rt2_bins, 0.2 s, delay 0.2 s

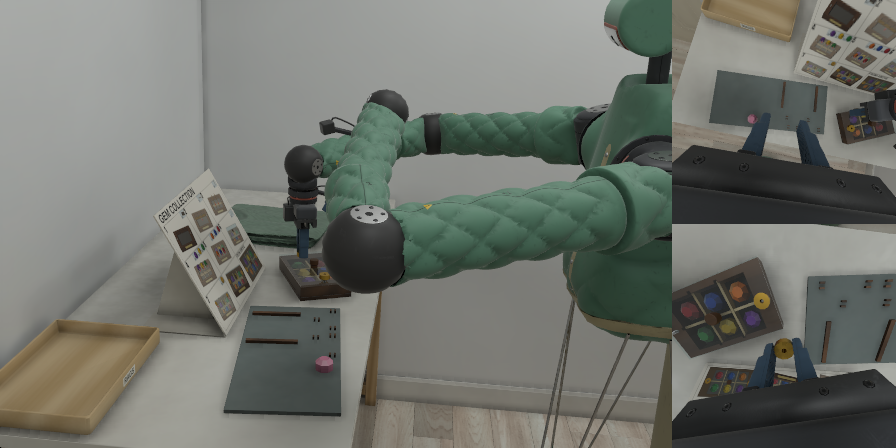R 745 -218 130, 0 0 -100, -31 95 0, 24. L 652 32 323, 47 1 -88, 3 -100 0, 38. Base. Camera 478 1511 758, 10 -95 -30, -99 -12 3

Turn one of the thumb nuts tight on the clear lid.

0 132 91 128 128 129 125 222 133 96 110 127 139 147 167 128 128 128
